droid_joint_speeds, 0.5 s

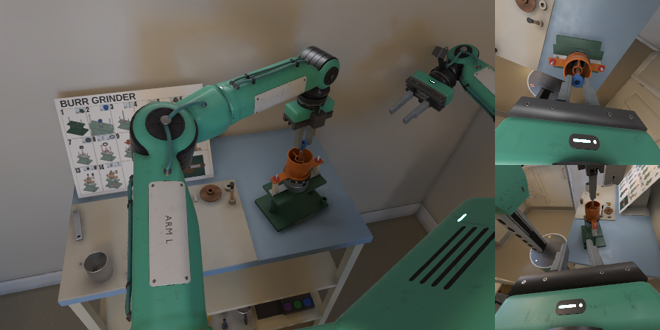R joints 93 47 -84 53 -31 107 -92, 665 -347 303, -31 82 -47, 93 36 1, 36. L joints 109 2 -100 67 111 -89 -99, 642 -78 264, 1 0 -100, 31 -95 0, 23. Torso joints 586. Base. Camera 26 197 841, 69 -15 -71, -18 -98 3

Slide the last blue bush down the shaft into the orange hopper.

[0.00, 0.00, 0.00, 0.00, 0.00, 0.00, 0.00, 0.67, -0.03, 0.00, -0.01, 0.02, -0.03, 0.03, 0.01, 1.00, 0.000, 0.000, 0.000, 0.000]
